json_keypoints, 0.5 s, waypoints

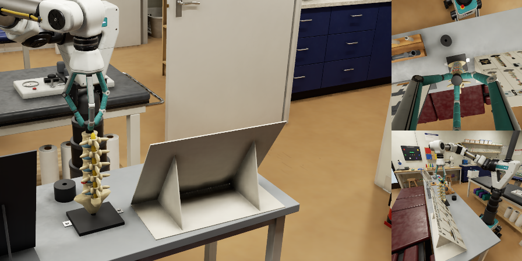R 585 -299 290, 0 0 -100, 77 64 0, 23, tips 0 -18 198, 16 9 199, -15 9 199. Base. Camera 1762 -908 849, -71 58 -40, 62 78 4
{"arm": {"points": [585.7, -298.3, 410.2, 568.5, -312.3, 290.3, 601.7, -284.7, 290.1], "thumb": [0.0, -18.0, 198.2], "index": [15.6, 8.9, 199.2], "middle": [-15.4, 9.3, 198.8]}, "base": [0.0, 0.0, 0.000]}

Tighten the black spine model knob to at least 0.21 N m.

{"arm": {"points": [585.5, -298.6, 410.6, 563.7, -316.4, 290.8, 606.0, -281.5, 290.4], "thumb": [0.0, -23.0, 198.4], "index": [21.1, 12.0, 199.5], "middle": [-20.1, 12.6, 199.0]}}
